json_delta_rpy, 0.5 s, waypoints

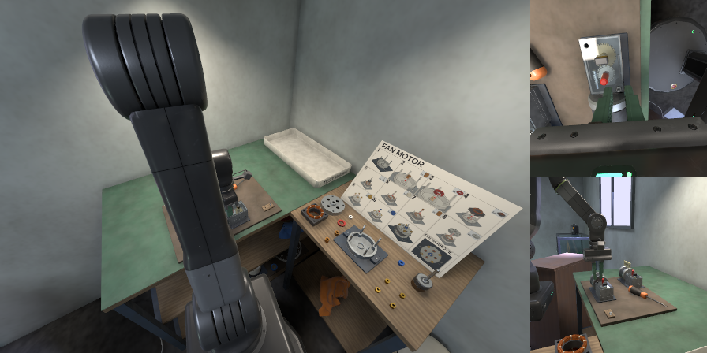R 396 -62 951, 0 0 -100, -98 -19 0, 16. Camera -90 -29 1528, 71 -26 -66, -35 -94 0

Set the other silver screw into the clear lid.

{"arm": {"position": {"x": 16.3, "y": -87.8, "z": 12.9}}}
